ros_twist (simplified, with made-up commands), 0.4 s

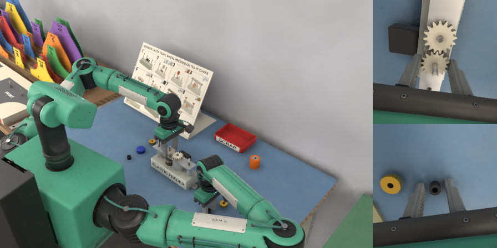R 386 -315 863, 0 -1 -100, -99 16 -1, 32. L 485 -75 962, 0 0 -100, -99 17 0, 43. Base. Camera -426 -755 1924, 67 44 -59, 55 -83 0

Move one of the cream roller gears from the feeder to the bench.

right_twist: {linear: {x: 0.003, y: 0.010, z: 0.148}, angular: {x: 0.00, y: 0.00, z: -0.02}}
right_gripper: {position: 0.032}
left_twist: {linear: {x: 0.001, y: -0.001, z: 0.045}, angular: {x: 0.00, y: 0.00, z: 0.00}}
left_gripper: {position: 0.037}
cmd_vel: {linear: {x: 0.000, y: 0.000}, angular: {z: 0.000}}
